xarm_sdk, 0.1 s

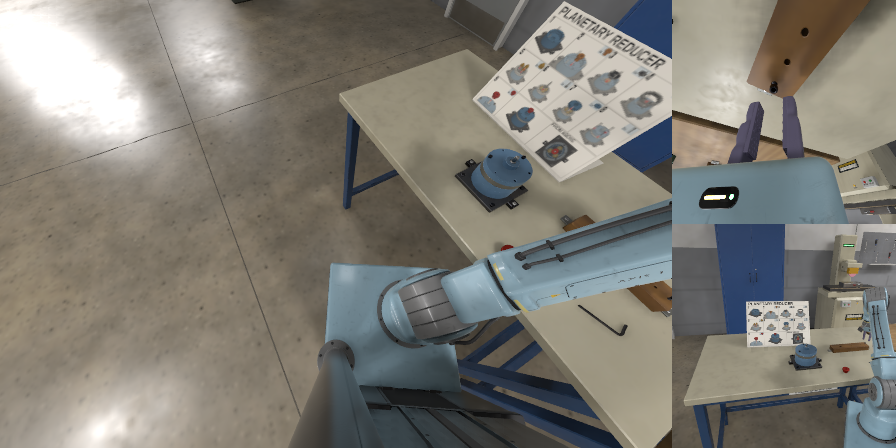R 124 -583 929, 1 0 -100, 96 -27 1, 24. Camera 2 188 1428, 43 3 -90, 6 -100 0
arm.set_servo_cartesian([123.6, -583.3, 929.4, 179.4, 0.1, 74.4])
arm.set_gripper_position(282)

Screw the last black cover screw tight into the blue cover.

arm.set_servo_cartesian([122.6, -583.9, 929.2, 179.3, 0.1, 74.4])
